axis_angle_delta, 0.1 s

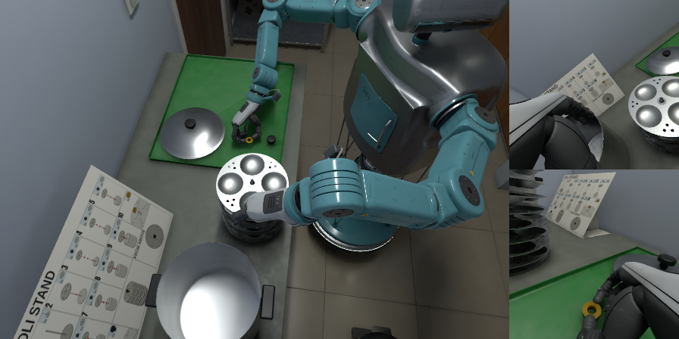R 506 -123 24, 0 55 -84, 100 0 0, 10, tips 17 29 107, 18 63 108, 7 43 68. L 604 301 368, -14 -3 -99, -88 45 11, 96, tips 15 12 123, 21 -106 124, 4 -106 125. Base. Camera 717 536 989, -17 -49 -86, -93 36 -2

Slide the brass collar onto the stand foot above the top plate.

right position: 0.5 1.6 4.2; gripper: 0.0; thumb: 0.0 0.5 -0.3; index: 0.1 -0.7 -0.3; middle: 0.0 0.0 -0.2
left position: 0.0 0.0 0.0
base: 0.0 0.0 0.0
